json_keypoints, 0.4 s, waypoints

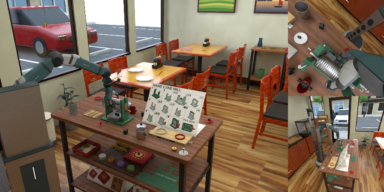R 21 -665 149, 18 -65 -74, -25 69 -68, 62, tips 15 9 124, 24 86 125, 6 86 125. Base. Camera -1565 193 878, 76 -54 -36, -58 -81 -2
{"arm": {"points": [-0.5, -586.4, 237.0, 31.6, -692.9, 176.2, 11.0, -636.1, 120.9], "thumb": [15.0, 9.0, 123.6], "index": [23.8, 86.0, 125.1], "middle": [6.3, 85.9, 124.9]}, "base": [0.0, 0.0, 0.000]}

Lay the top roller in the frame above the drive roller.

{"arm": {"points": [-0.5, -586.3, 236.7, 31.0, -690.9, 174.0, 11.8, -637.8, 122.4], "thumb": [14.9, 11.0, 124.3], "index": [23.8, 82.5, 125.5], "middle": [6.3, 83.2, 125.3]}}
